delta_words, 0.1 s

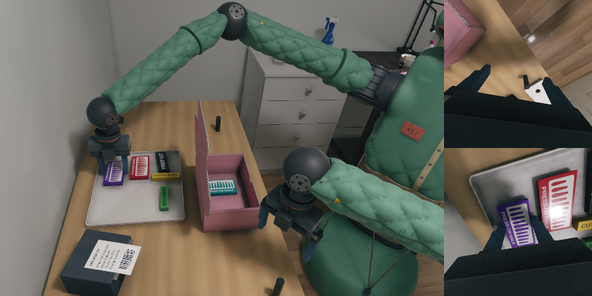R -283 680 728, 1 100 0, 99 -1 14, 55. L 184 583 431, 0 100 0, 74 0 -68, 110. Base. Camera 702, 5 61 79, 100 -8 0

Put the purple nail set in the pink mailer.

R up 29 cw 1 close 3 L right 0 tipaway 0 B500500500
